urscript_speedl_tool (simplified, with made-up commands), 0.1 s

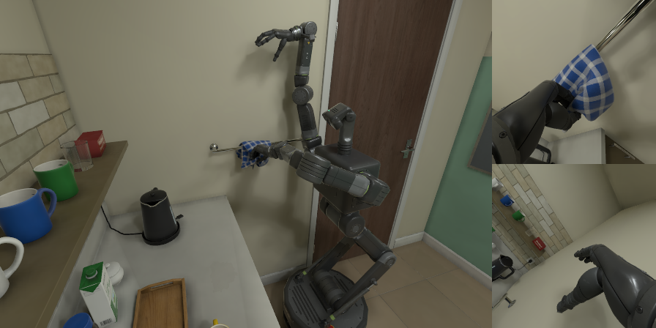R 101 0 1269, -67 74 4, -67 -59 -44, 96, tips 15 -12 123, 21 106 124, 4 106 125, -13 107 122, -28 104 102. L 43 534 1211, -43 83 34, 42 52 -74, 2, tips 15 -39 124, 22 -58 126, 3 -55 127, -13 -55 123, -30 -57 111. Camera 1708, -2 42 91, 100 4 0

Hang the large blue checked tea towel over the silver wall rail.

right: speedl(in_tool([0.000, 0.000, 0.000, 0.00, 0.00, 0.00]), a=5)
right: rq_move(0)
right: set_thumb([0.000, 0.000, 0.000])
right: set_index([0.000, 0.000, 0.000])
right: set_middle([0.000, 0.000, 0.000])
right: set_ring([0.000, 0.000, 0.000])
right: set_little([0.000, 0.000, 0.000])
left: speedl(in_tool([0.000, 0.000, 0.000, 0.00, 0.00, 0.00]), a=5)
left: rq_move(126)
left: set_thumb([0.001, 0.059, -0.005])
left: set_index([-0.005, -0.056, -0.012])
left: set_middle([-0.003, -0.034, -0.013])
left: set_ring([0.009, -0.038, -0.015])
left: set_little([0.000, 0.000, 0.000])
